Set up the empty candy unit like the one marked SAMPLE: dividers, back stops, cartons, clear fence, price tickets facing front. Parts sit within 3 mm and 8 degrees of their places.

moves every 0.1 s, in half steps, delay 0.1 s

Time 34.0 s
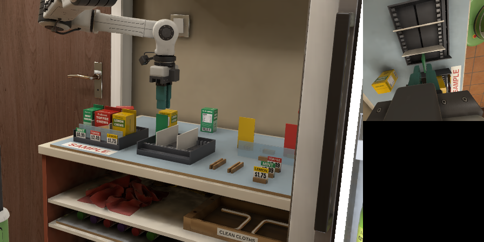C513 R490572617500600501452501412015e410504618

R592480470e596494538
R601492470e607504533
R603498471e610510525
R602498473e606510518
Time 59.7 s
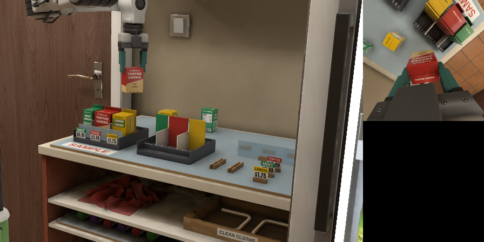C513 R461554665500600500412500453063e397499613

R532488465499460498500
R532492465499460498500
R531494463500460500500
R530496461500460500500
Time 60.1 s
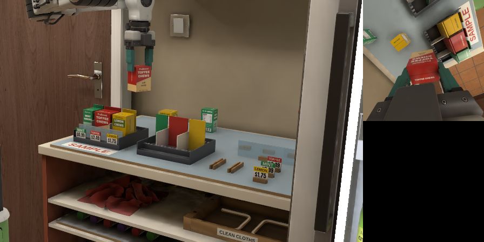C513 R468552658501600500429501429063e398500613

R528498462500460500500e506502504
R527498463500460500500
R527498463500460500500
R528500460497460499500
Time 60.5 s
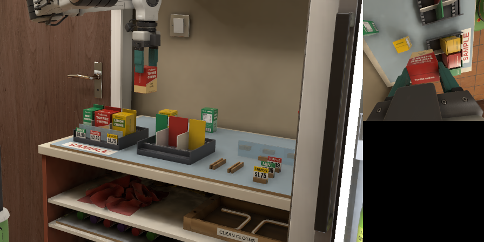C513 R474552650500600501453501412063e399502613

R528500460497462499500
R525500459500462500500
R523500460500460500500
R523500460500460500500e511508504
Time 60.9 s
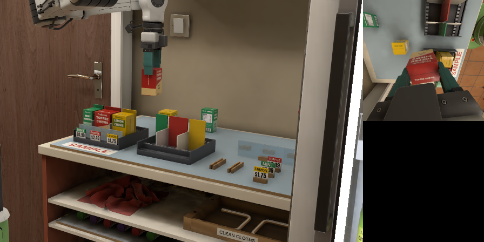C513 R479552641501600500479501402063e401505614

R523500460500460500500e512502506
R524500458498460501500e512506506
R522498458498460501500e509486509
R522498458500460500500e509482509
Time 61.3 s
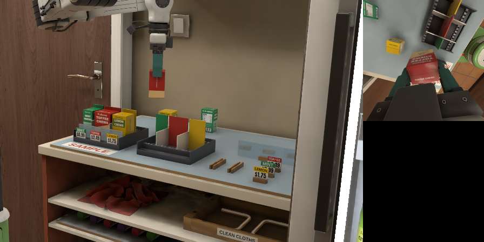C513 R484553633500600500508500400063e404504615

R520498457500460500500e508490507
R519500456499460498500
R519500456500460500500
R519500456500460500500
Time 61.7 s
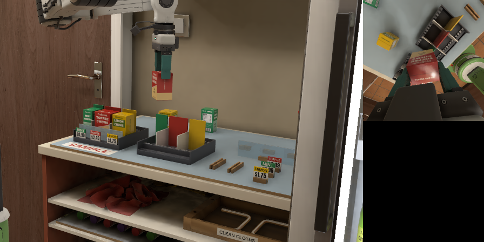C513 R488553624500600500537500407063e406504617

R519500456500460500500e515498508
R517500456500460500500e512476512
R516498455500460500500e512478512
R516500455497460499500
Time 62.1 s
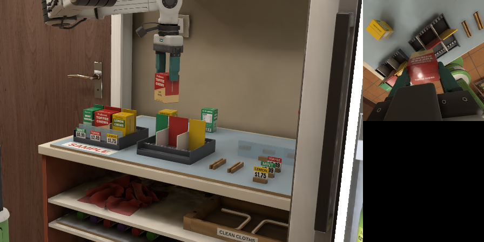C513 R492553615500600501562501421063e409502619

R514504456497460499500
R513510454500460500500
R513520454500462500500
R512534459500466500500
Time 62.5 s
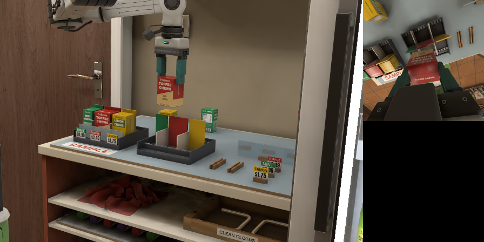C513 R495555605500600501582500442063e414506620

R507556472500478500500
R503570488500490500500e501538488
R501560497
R500540500
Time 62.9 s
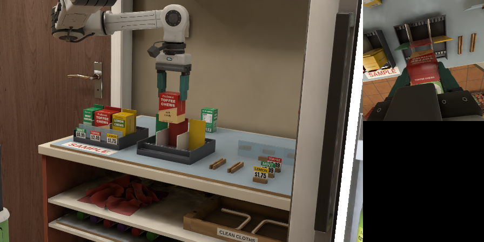C513 R496568602500600500587500451063e415514618

R500518500
hold
hold
R501506502
R503516505
